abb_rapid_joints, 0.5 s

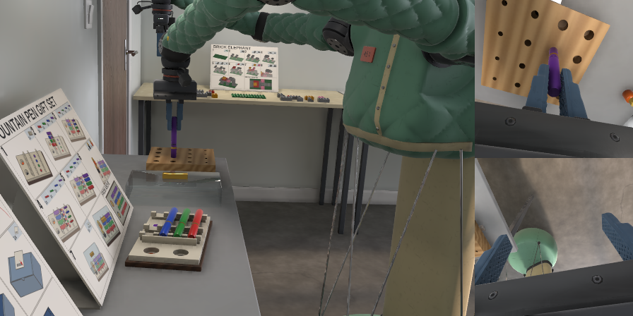R joints 127 93 -114 116 -86 103 -137, 551 -633 305, 0 0 -100, -34 -94 0, 110. L joints 102 5 -109 100 99 -70 167, 637 -223 138, 0 0 -100, 97 -24 0, 14. Torso joints 644. Camera 1089 1123 422, -42 -87 -25, -91 42 5
T_ROB_R: MoveAbsJ [127.4,93.4,-113.5,115.8,-86.2,103.0,-136.8], vmax, fine, tool0;
T_ROB_R: g_MoveTo 110.0;
T_ROB_L: MoveAbsJ [101.8,5.3,-109.0,100.1,98.7,-70.2,167.3], vmax, fine, tool0;
T_ROB_L: g_MoveTo 13.8;
Set_torso [643.8];

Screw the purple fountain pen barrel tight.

T_ROB_R: MoveAbsJ [127.4,93.3,-113.6,115.8,-86.2,102.9,-136.8], vmax, fine, tool0;
T_ROB_L: MoveAbsJ [100.9,5.4,-108.6,99.9,98.0,-70.8,158.0], vmax, fine, tool0;
T_ROB_L: g_MoveTo 0.0;
